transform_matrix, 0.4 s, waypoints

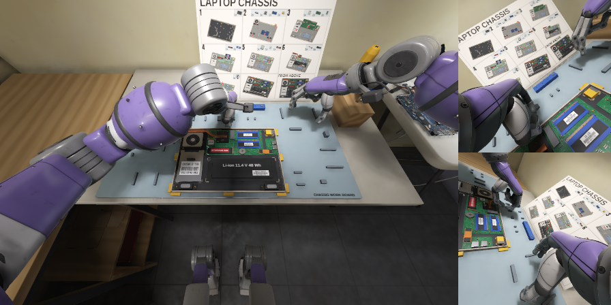R 531 -240 70, 0 0 -100, 71 70 0, 75, tips 15 1 124, 23 91 126, 6 91 126, -10 40 66. L 519 -6 44, 0 -9 -100, -98 18 -1, 0, tips 18 -36 106, 19 -54 108, 7 -44 65, -10 -43 58. Base. Head 0 60. Camera 182 0 422, 50 0 -87, 0 -100 0
right matrix: -0.704 0.710 -0.001 0.531 0.710 0.704 0.002 -0.240 0.002 0.001 -1.000 0.070; gripper: 0.075; thumb: 0.015 0.001 0.124; index: 0.023 0.091 0.126; middle: 0.006 0.091 0.126; ring: -0.010 0.040 0.066
left matrix: -0.180 -0.984 -0.002 0.519 -0.980 0.180 -0.088 -0.006 0.087 -0.014 -0.996 0.044; gripper: 0.000; thumb: 0.018 -0.036 0.106; index: 0.019 -0.054 0.108; middle: 0.007 -0.044 0.065; ring: -0.010 -0.043 0.058
base: 0.000 0.000 0.000
head: -0.001 1.047

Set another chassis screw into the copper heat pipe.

right matrix: -0.701 0.713 0.001 0.531 0.713 0.701 0.001 -0.240 0.000 0.001 -1.000 0.070; thumb: 0.015 0.002 0.124; index: 0.024 0.091 0.126; middle: 0.006 0.092 0.126; ring: -0.010 0.040 0.065
left matrix: -0.183 -0.983 -0.011 0.492 -0.979 0.183 -0.086 0.021 0.087 -0.005 -0.996 0.029; thumb: 0.018 -0.040 0.104; index: 0.020 -0.050 0.105; middle: 0.007 -0.044 0.064; ring: -0.010 -0.043 0.057
base: 0.000 0.000 -0.001
head: -0.017 1.038
